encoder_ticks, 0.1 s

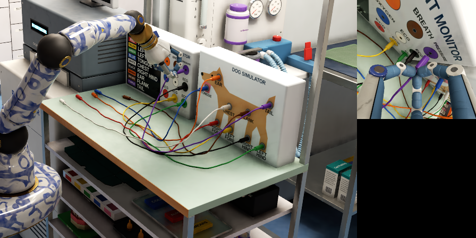R joints 70 29 89 91 -51 53 94, 625 -76 176, 65 -8 -76, 26 -91 32, 4, tips 0 -10 133, 9 5 132, -7 5 133. Torso joints 369. Base. Camera -543 -1580 842, 57 72 -40, 80 -60 5
2847,2382,3058,3080,1472,2652,3116,4,0,-10,133,9,5,132,-7,5,133,369,0,0,2048

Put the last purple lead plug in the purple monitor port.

2826,2385,3042,3066,1470,2661,3116,2,0,-8,132,10,5,132,-6,3,132,369,0,0,2048
